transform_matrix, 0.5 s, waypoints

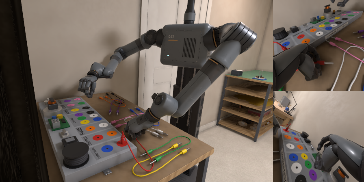R 596 -277 136, 44 24 -86, 77 39 51, 9, tips 17 28 108, 26 64 109, 6 44 75, -13 40 67. L 546 -5 9, -34 -26 -90, -78 62 11, 0, tips 16 -34 106, 25 -56 108, 6 -44 66, -13 -41 58. Base. Camera 1086 384 408, -78 -56 -28, -60 80 4
right matrix: -0.459 0.770 0.442 0.596 0.888 0.389 0.245 -0.277 0.016 0.505 -0.863 0.136; gripper: 0.009; thumb: 0.017 0.028 0.108; index: 0.026 0.064 0.109; middle: 0.006 0.044 0.075; ring: -0.013 0.040 0.067
left matrix: -0.529 -0.780 -0.336 0.546 -0.742 0.616 -0.264 -0.005 0.413 0.109 -0.904 0.009; gripper: 0.000; thumb: 0.016 -0.034 0.106; index: 0.025 -0.056 0.108; middle: 0.006 -0.044 0.066; ring: -0.013 -0.041 0.058
base: 0.000 0.000 0.000

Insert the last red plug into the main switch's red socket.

right matrix: -0.460 0.770 0.443 0.595 0.888 0.390 0.244 -0.277 0.016 0.506 -0.863 0.137; thumb: 0.017 0.028 0.107; index: 0.025 0.064 0.109
left matrix: -0.529 -0.779 -0.336 0.545 -0.741 0.617 -0.265 -0.005 0.414 0.109 -0.904 0.033; thumb: 0.019 -0.040 0.104; index: 0.024 -0.050 0.105; middle: 0.006 -0.045 0.063; ring: -0.013 -0.042 0.056
